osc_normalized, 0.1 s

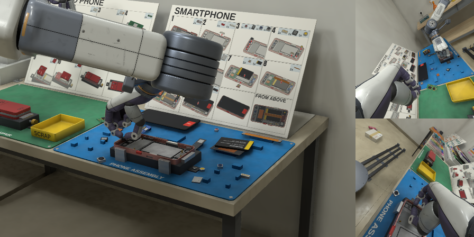R 474 -287 36, 0 0 -100, 24 97 0, 0, tips 17 35 106, 19 56 107, 7 45 65, -10 43 57, -22 41 52. L 664 -38 227, -5 -20 -98, -3 98 -20, 0, tips 14 -39 123, 21 -48 125, 4 -49 124, -12 -51 122, -28 -53 110. Base. Camera -652 -806 561, 88 31 -36, 32 -95 -1

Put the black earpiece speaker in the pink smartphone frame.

[0.000, 0.000, 0.000, 0.000, 0.000, 0.000, 1.00, 0.000, 0.000, 0.000, 0.000, 0.000, 0.000, 0.000, 0.000, 0.000, 0.000, 0.000, 0.000, 0.000, 0.000, 0.000, 0.000, 0.000, 0.000, 0.000, 0.000, 0.000, 1.00, 0.000, 0.000, 0.000, 0.000, 0.000, 0.000, 0.000, 0.000, 0.000, 0.000, 0.000, 0.000, 0.000, 0.000, 0.000, 0.000, 0.000, 0.000]
